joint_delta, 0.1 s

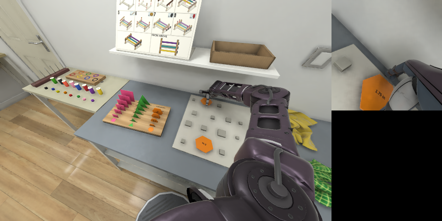R joints 82 71 -110 63 -115 37 -122, 505 -576 33, 1 -2 -100, 72 -69 2, 80, tips 12 -7 104, 20 86 105, 6 85 106, -8 34 56, -18 32 50. Torso joints 636. Base. Head -28 47. Camera 121 -41 557, 60 -32 -73, -47 -88 0

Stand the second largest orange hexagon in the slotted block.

R506492470495501483518499t500500500i500499500m500500500r500500500l501500499 B500500500 E500500
